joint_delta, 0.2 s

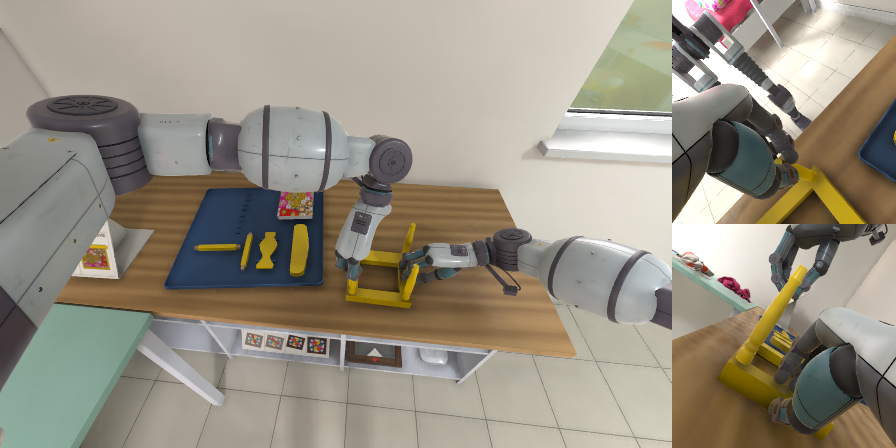R joints 80 54 -91 85 -20 51 69, 632 -153 35, 0 57 -82, -1 82 57, 18, tips 21 38 153, 30 77 154, 6 77 154. L joints 106 24 -99 99 107 -94 -123, 576 6 156, 17 -6 -98, 94 -28 18, 1, tips 25 -48 153, 34 -69 154, 8 -71 155. Torso joints 496. Base. Head 6 46. Camera 184 9 685, 69 7 -72, 10 -99 0

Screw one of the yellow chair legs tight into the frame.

R500497495495495498505497t500500500i500500500m500494499 L520469471524424430263499t498485495i498506498m500509495 B500500500
